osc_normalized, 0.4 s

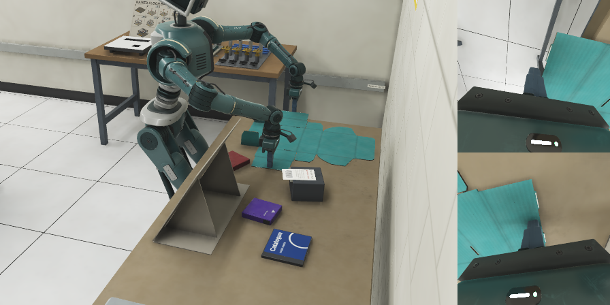R 476 -282 815, 0 0 -100, -3 -100 0, 0. L 490 313 807, 0 0 -100, -2 -100 0, 0. Base. Camera 740 -1987 1757, -22 86 -46, 97 25 1

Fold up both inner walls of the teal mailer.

[0.000, 0.000, 0.000, 0.000, 0.000, 0.000, 0.99, -0.003, -0.075, 0.040, 0.000, -0.001, 0.014, 0.99, 0.000, 0.000, 0.000]
